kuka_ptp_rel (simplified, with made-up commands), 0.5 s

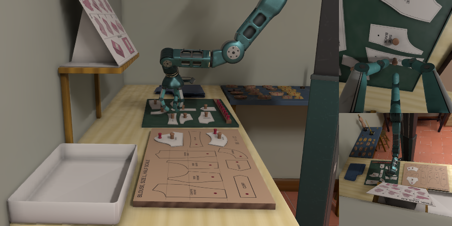R joints -30 29 63 -39 -101 -80, 495 159 61, -1 0 -100, -26 96 1, 34, tips 0 -26 153, 22 13 152, -22 13 152. Torso joints 766. Base. Camera -304 1450 455, 52 -81 -27, -84 -54 0

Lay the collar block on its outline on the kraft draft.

PTP_REL {A1 0.04, A2 0.16, A3 -1.82, A4 0.00, A5 1.44, A6 1.32}
GRIP(33.2)
SET_thumb({thumb_x 0.0, thumb_y 2.1, thumb_z 0.3})
SET_index({index_x -1.7, index_y -1.4, index_z 0.6})
SET_middle({middle_x 2.0, middle_y -0.5, middle_z 0.6})
